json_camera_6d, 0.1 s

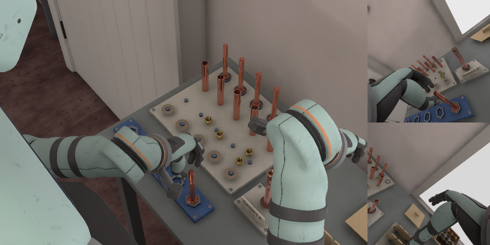R 221 73 867, 4 63 78, 80 -49 36, 81, tips 13 -10 103, 18 89 104, 3 90 105. L 10 85 1059, 17 57 80, -55 73 -40, 20, tips 12 -23 104, 20 -57 105, 5 -56 105. Base. Camera 998, -4 -63 -78
{"right": {"position": [0.221, 0.073, 0.867], "rotation": [-0.604, -0.602, 0.522, 0.796, -0.491, 0.355], "gripper": 0.081, "thumb": [0.013, -0.010, 0.103], "index": [0.018, 0.089, 0.104], "middle": [0.003, 0.090, 0.105]}, "left": {"position": [0.010, 0.085, 1.059], "rotation": [0.814, 0.377, -0.442, -0.555, 0.730, -0.399], "gripper": 0.020, "thumb": [0.012, -0.023, 0.104], "index": [0.020, -0.057, 0.105], "middle": [0.005, -0.056, 0.105]}, "base": [0.000, 0.000, 0.000]}

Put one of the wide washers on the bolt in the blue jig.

{"right": {"position": [0.221, 0.073, 0.867], "rotation": [-0.604, -0.602, 0.522, 0.796, -0.491, 0.354], "gripper": 0.081, "thumb": [0.013, -0.010, 0.103], "index": [0.018, 0.089, 0.104], "middle": [0.003, 0.090, 0.105]}, "left": {"position": [0.010, 0.082, 1.054], "rotation": [0.815, 0.377, -0.441, -0.554, 0.731, -0.398], "gripper": 0.024, "thumb": [0.012, -0.021, 0.104], "index": [0.020, -0.058, 0.105], "middle": [0.005, -0.058, 0.105]}, "base": [0.000, 0.000, 0.000]}
